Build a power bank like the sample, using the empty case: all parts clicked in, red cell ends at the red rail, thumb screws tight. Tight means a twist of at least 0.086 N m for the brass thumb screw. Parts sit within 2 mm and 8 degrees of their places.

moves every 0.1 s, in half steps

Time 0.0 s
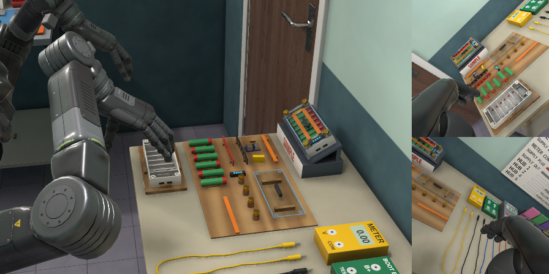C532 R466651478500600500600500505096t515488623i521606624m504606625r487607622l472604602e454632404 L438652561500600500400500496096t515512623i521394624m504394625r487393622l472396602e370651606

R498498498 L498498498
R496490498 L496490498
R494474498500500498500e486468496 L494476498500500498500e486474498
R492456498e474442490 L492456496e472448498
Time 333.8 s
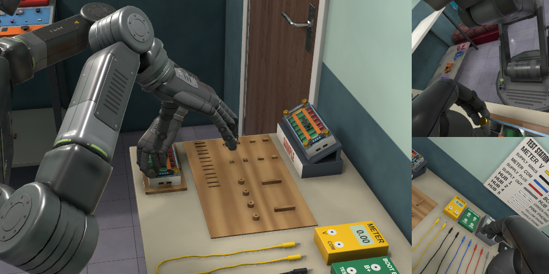C532 R494629452500600500598500519096t515488623i521606624m504606625r487607622l472604602e451616379 L467706541500600500569500572006t514462624i524441625m506442624r490457556l478458551e429637607

L498498500500634500500t501490497m501503499e583496417
L498498500502634500500t501492498i499507498m500502499e573484415
L498498500502632500500e561476419
L498498500502632500500t501491497
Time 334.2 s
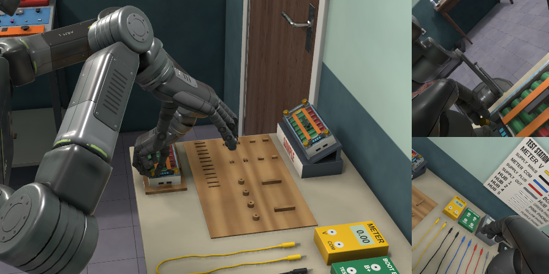C532 R494629452500600500598500519096t515488623i521606624m504606625r487607622l472604602e451616379 L467705541500600500600500491006t514463624i524442625m506442624r490457556l478458551e443635591

L496498500500630500500e535482442
L498498502500600500500
L498498502502552500500
L498498502502516500500
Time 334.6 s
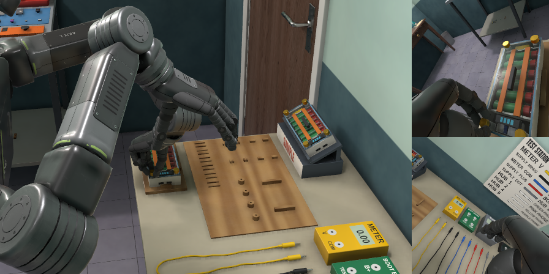C532 R493629452500600500598500519096t515488623i521606624m504606625r487607622l472604602e451616379 L467705540500600500580500439006t514463624i524442625m506442624r490457556l478458551e448633584

hold
hold
L498498502500492500500t501493498i499504498
L498498502500480500500t500498500i500501500m500501500
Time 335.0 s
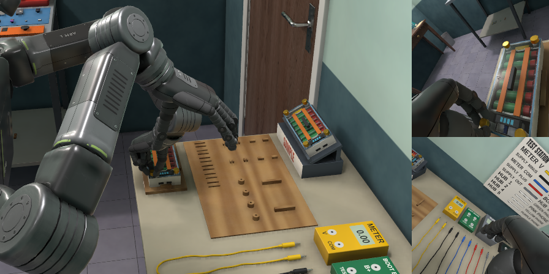C532 R494629452500600500598500519096t515488623i521606624m504606625r487607622l472604602e451616379 L467705540500600501580501440007t514464624i524442625m506442624r490457556l478458551e448633583

L498498504498440498500t500501500i500499500m500499500
L498496504498398498500t500501500i500499500m500498500e477512540
L498496506498372500500t501502500i500498500m500498500
L498498504500368500500t501502500i500497500m500498500e455510565
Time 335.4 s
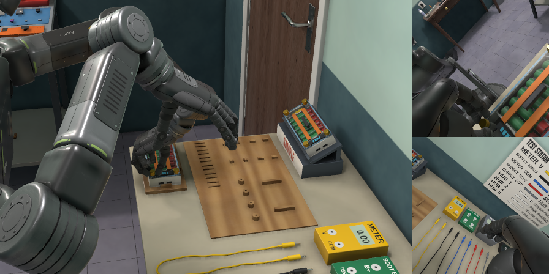C532 R494629452500600500598500519096t515488623i521606624m504606625r487607622l472604602e451616379 L467705541500600500600500501012t514466625i524440625m506439625r490457556l478458551e444635590

L498498504500368500500t500503500i500497500m500497500e443504573
L498498502498366500500m500497500
L496496502498364500500e415498585
L494498502498366500500t500502500i500499500r500501502l500501501
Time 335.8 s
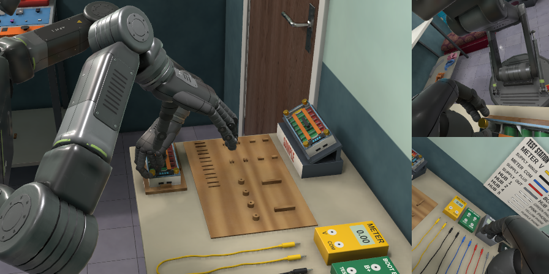C532 R494629452500600500598500519096t515488623i521606624m504606625r487607622l472604602e451616379 L467706542500600501571499571017t514469625i524437625m506436625r490457556l478458551e432636604

L496496502498366498500t501501500m500501500r500502504l500502504e403484573
L496498500498370498500t501501500m501500500r500503505l501503504
L498494498496386498500r500501506l501501505
L498494496496408498500e446470525
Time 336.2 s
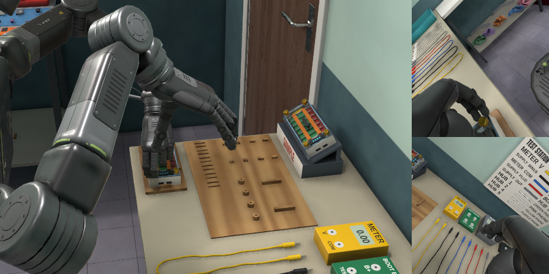C532 R493629452500600500598500519096t515488623i521606624m504606625r487607622l472604602e451616379 L466705542500600501495499600019t514470625i524437625m506436625r490460561l479461555e415632616

L498496498498420498500m500501500r500500502
L496498498500426500500r500500502l500500502
L496498498498432500500m500500501e482474504
Re500500500 L496496496498440500500e484504508
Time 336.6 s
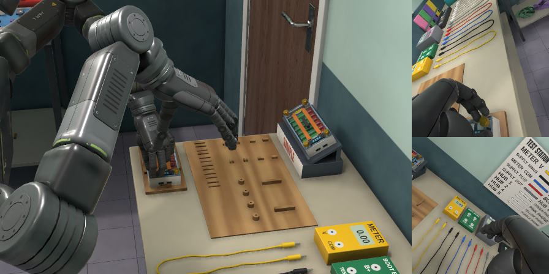C532 R494629452500600500598500519096t515488623i521606624m504606625r487607622l472604602e451616379 L466705542500600501447499585018t514470625i524437625m506437625r490460565l478461558e410625618

L496498498500442500500r500500501l500500501e482536514
L496498498500438500500
L500498500500428500500
L500498498500420498500
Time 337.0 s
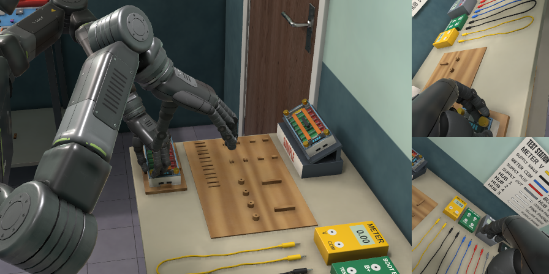C532 R493629452500600500598500519096t515488623i521606624m504606625r487607622l472604602e451616379 L466705541499600500414499550019t514470625i524437625m506436626r490460566l478461559e408632619

L500496498500412498500
L500496496500400498500e573520465
L502498496500384500500
L502498496502374500500e625516416
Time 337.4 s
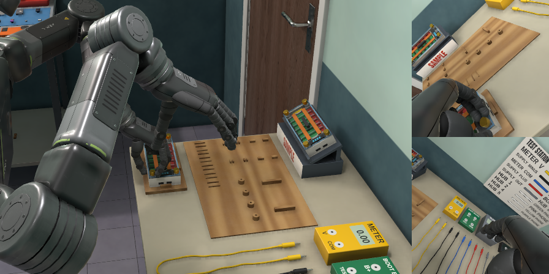C532 R493629452500600500598500519096t515488623i521606624m504606625r487607622l472604602e452616379 L466705541500600499401499484019t514470625i524437625m506436626r490459566l478461559e420637614

L500498496502368500500
L500498496502368500500e614496392
L498500496502368502500e596452389
L500498500504368502500e576420391
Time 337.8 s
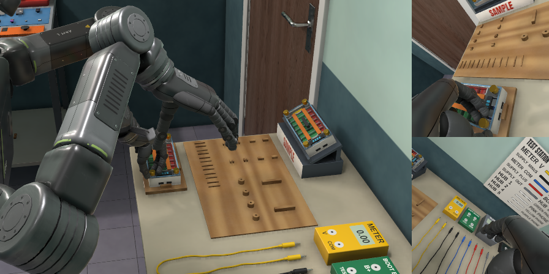C532 R494629452500600500598500519096t515488623i521606624m504606625r487607622l472604602e452616379 L466706540500600498441499420019t514470625i524437625m506436626r490459566l478461559e441636595

L500498500504374502500e553416399
L500500500502410502500e529442436
hold
L496498504500490502500
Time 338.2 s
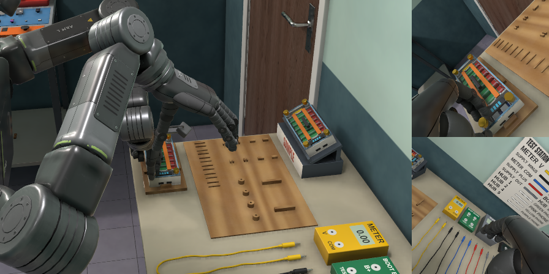C532 R494629452500600500598500519096t515488623i521606624m504606625r487607622l472604602e451616379 L467706540500600500497500400019t514470625i524437625m506436626r490460566l478461559e447625582

hold
hold
Lt501494500i500505500m500506500
hold
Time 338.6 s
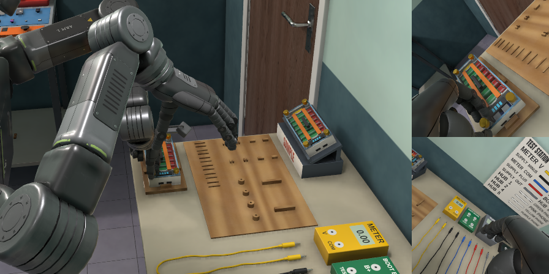C532 R494629452500600500598500519096t515488623i521606624m504606625r487607622l472604602e451616379 L467706540500600500498500400013t515467625i524439625m507439626r490460566l478461559e448625582

Lt500495500i500505500
Lt501493498i499503499m500504498
L498498502500520500500t501488496i498505498m499506497r500500497l501500497
L498500502500562500500t501491496i499503498m499505497
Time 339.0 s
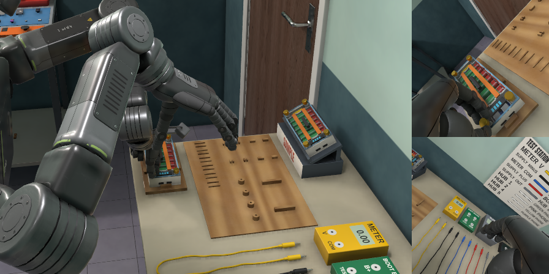C532 R494629452500600500598500519096t515488623i521606624m504606625r487607622l472604602e451616379 L467706540500600500494500400008t515464624i524441625m506442625r490459565l479461558e447624582

L496498504500600500500t500490497i499505499m500506498r500500497e474474534
L494498504498620500500m500505498r500500497l501500498
L494498504498624500500t501484495i499508498m500507497l500500498e443466569
L496498504498622500500t501481493i499509497m499509496r500500497l500500498
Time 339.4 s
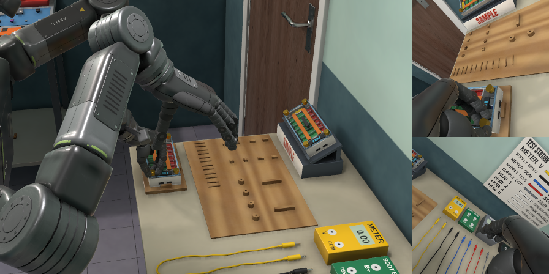C532 R494629452500600500598500519096t515488623i521606624m504606625r487607622l472604602e452616379 L466706541499600500429499430007t516464624i524442625m506442625r490460561l479460555e440619591

Re498498498 L494498502500622500500t501484494i499508497m500507497r500500497l500500498e406524609
L496498504500622500500t500488496i498506498m500505498l500499498
L496498504498620498500t499491497i498504498m500504498r500499498l500499498
L496498504498616498500t499493498m500504499
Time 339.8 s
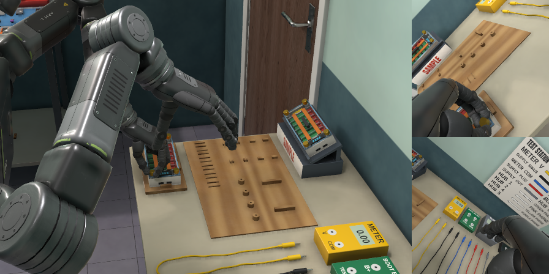C532 R494629452500600500598500519096t515488623i521606624m504606625r487607622l472604602e451616379 L466706541499600501401499513007t516463624i524441625m506442625r490459558l479459552e422622610

L496500504498606500500t499495499i499504499m500503499l500499499
L498498502498580500500t499494498i499506498m500504498r499499499e466462506
L498498502498554500500i499506498
L498500502498542500500t499495498i499505498m500504498r499499499
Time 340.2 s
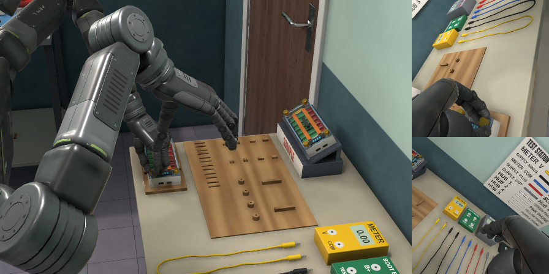C532 R494629452500600500598500519096t515488623i521606624m504606625r487607622l472604602e451616379 L466706541500600501418499557007t515463624i524440625m506441625r490458557l478459552e413616614

L498498502498540502500t499494498i499506498m500505498e506466482
L498498502498538502500t500491497i499507498m500506498e504482490
L498498502500538502500t500488496i499509497m500508497r500499500e502500500
L498500502500538500500
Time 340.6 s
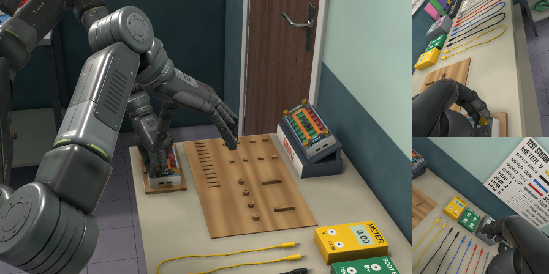C532 R494629452500600500598500519096t515488623i521606624m504606625r487607622l472604602e451616379 L466706541500600501439499579006t515462624i524441625m506441626r490457556l478459551e413612612

L498500502498540500500r500499499e492552524
L498498502498542502500t500490496m500507497e490574530
L498498502498542502500t500491497i498506498m500506498e494576528
L498498502500542502500t501492497e502564514
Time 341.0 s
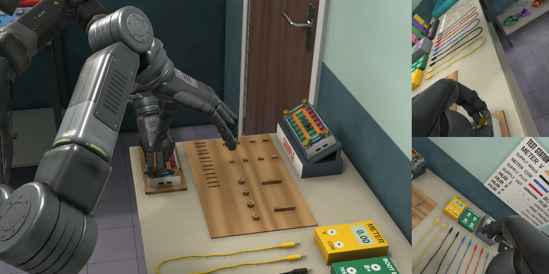C532 R494629452500600500598500519096t515488623i521606624m504606625r487607622l472604602e451616379 L466706542500600500463500593006t515463624i524441625m507441626r490457556l478459551e412623616

L498498502500556502500e510568508
L498500502500584502500
L498498502498608502500
L498500500498620502500
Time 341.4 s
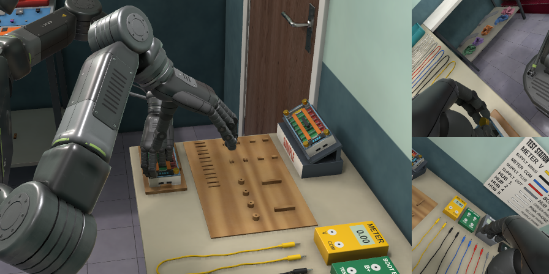C532 R493629452500600500598500519096t515488623i521606624m504606625r487607622l472604602e451615378 L467706542500600500520500598007t515463624i524441625m507441626r490457556l478459551e418635615

L498500500500624502500e591520439
L498498500500624502500
L498498500500624502500t501490497i499507498m499507497e585500423
L498498500500622500500t501489497
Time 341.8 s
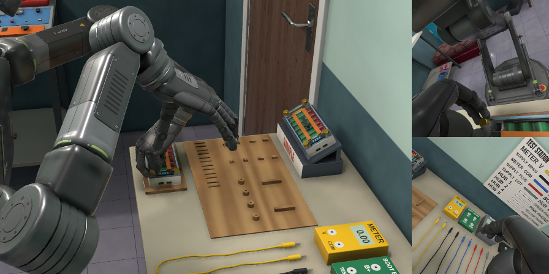C532 R494629452500600500598500519096t515488623i521606624m504606625r487607622l472604602e451616379 L467706541500600499586501552006t515463624i524442625m506442626r490457556l478459551e434638602

L498498500500622500500e567482421
L498498500502624500500i499505498
L498498500502602500500t500491497i499504499m501503498l500500499e541482441
L498498502502558500500t499493498i499503499m501502499
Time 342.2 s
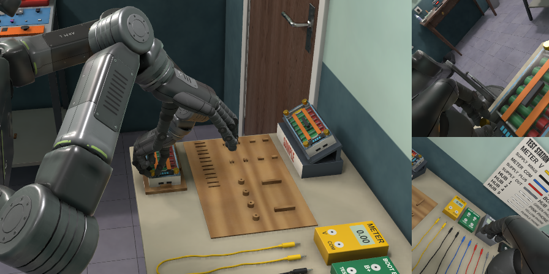C532 R494629452500600500598500519096t515488623i521606624m504606625r487607622l472604602e451616379 L467706541500600500598500481006t517464624i524442625m506443625r490457556l478459551e445635589

L498498504500520500500t497494498i499503499
Lt496495499m500501500r500500501l501500501
Lt496495499i499503499r500501502l501500502
Lt497496499i499502500
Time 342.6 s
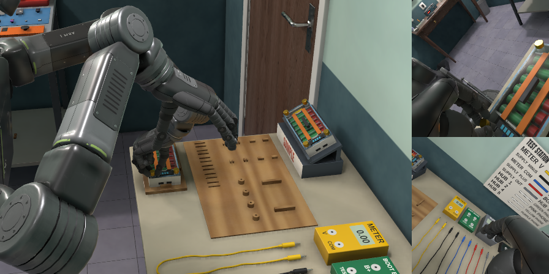C532 R493629452500600500598500519096t515488623i521606624m504606625r487607622l472604602e451616379 L467705541499600500597501477007t516465625i524442625m506443626r490458557l478459552e446634588

L498500502500494500500t500498499i500501500m500500499r500500499l500500499
L498498502500484500500t501500500i501500500
L498498502500448500500t501501500i500499500m500499500
L498498504500408498500t500502500i500498500m500498500e467504548
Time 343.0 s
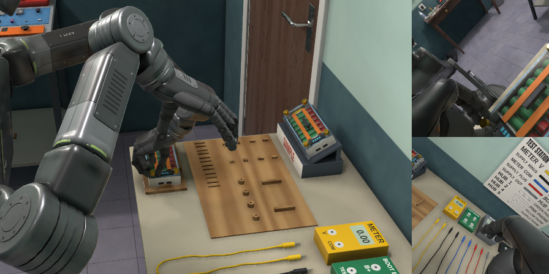C532 R494629452500600500598500519096t515488623i521606624m504606625r487607622l472604602e451616379 L467705541499600500600501497010t517466625i524441626m506442625r490457556l478459551e445635589

L498498504500384498500t500502500i500497500m500498500
L498496504500374500500t500504500i500496500m500496500e439500573
L496496502498374500500m500496500
L498496502498372500500e419498577
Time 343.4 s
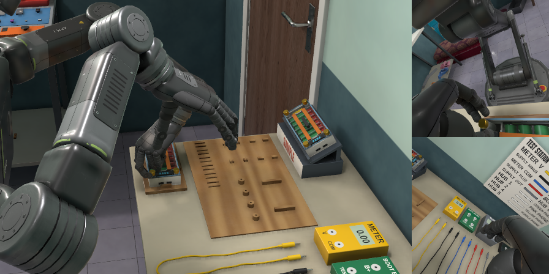C532 R494629452500600500598500519096t515488623i521606624m504606625r487607622l472604602e451616379 L467705542500600501571500570018t517470625i524437626m506437625r490457556l478459551e434636602

L496496500498374500500r500500502l500501501
L496496500500374500500t499500500r500501504l500501503e409484565
L496496498498380498500r500501503
L498496498498390498500r500503504l501501505e431464535
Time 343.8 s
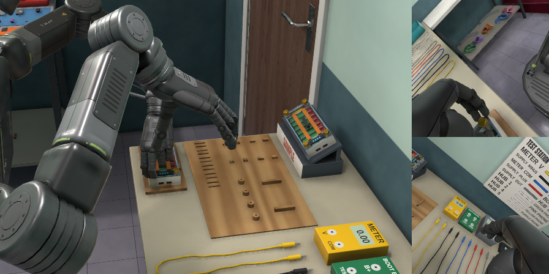C532 R493629452500600500598500519096t515488623i521606624m504606625r487607622l472604602e451616379 L466706542499600502508498600019t516470625i524437626m506436625r490458559l478460553e418633615

L498498498498402498500r500502504l501501504
L498498498498418500500l501501504
L496498496498432500500r500500502
L496498498498440500500t500500499e484486506
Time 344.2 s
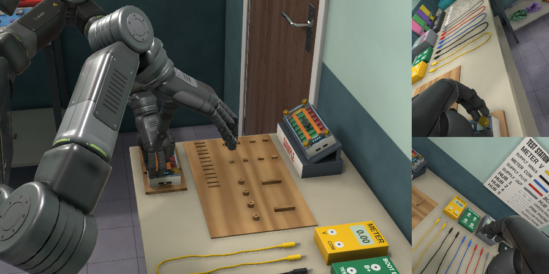C532 R494629452500600500598500519096t515488623i521606624m504606625r487607622l472604602e451616379 L466706542499600501448499586019t515470625i524436626m506436625r490460564l479461558e411625617

L496498498498450498500r500499501e486508508
L500498498498468498500
hold
L500498500m501500500r500500501
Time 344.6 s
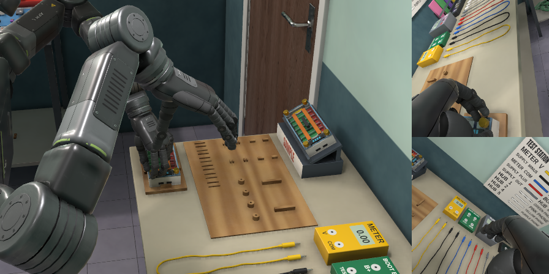C532 R494629452500600500598500519096t515488623i521606624m504606625r487607622l472604602e451616379 L466706541500600500433500575019t515470624i524436626m506436625r490460564l479461558e409626618

Ll500500501
Li500503500m500502500r500500502
Lt500497501i500506500m500505500r500500501
Li500506500m500505500
Lt500496500m500505500
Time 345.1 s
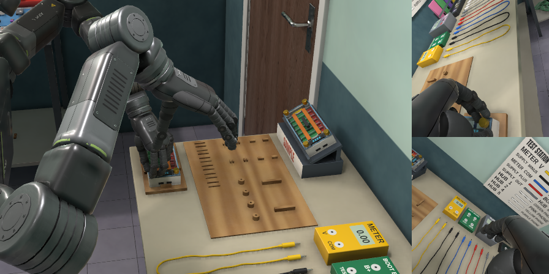C532 R493629452500600500598500519096t515488623i521606624m504606625r487607622l472604602e451616379 L466706541500600500434500575013t515468625i524441626m507439626r490460566l478461559e409626618

Li499503499m500502499
Lt501488496i498507497m499506497r500500499l500500499
Lt502479491i498512495m499511494r500500497l501500497
Lt503471486i497517493m499515492
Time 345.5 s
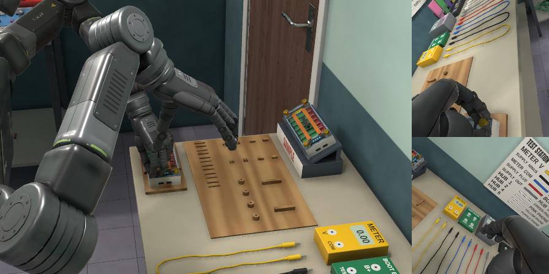C532 R494629452500600500598500519096t515488623i521606624m504606625r487607622l472604602e451616379 L466706541500600500434500575006t516463623i524443625m506441625r490460565l479461558e409626618

L498498502500502500500t504469485i496518492m499516492r500500497l501499497
L498498500502518500500t503469484i496518492m499517491r500500497
L500498502502540500500t503471485m499516492r500500497l500500498e504518502
L500498502502560498500t503473487i496517493m500515493r500500497l500500498e506544504
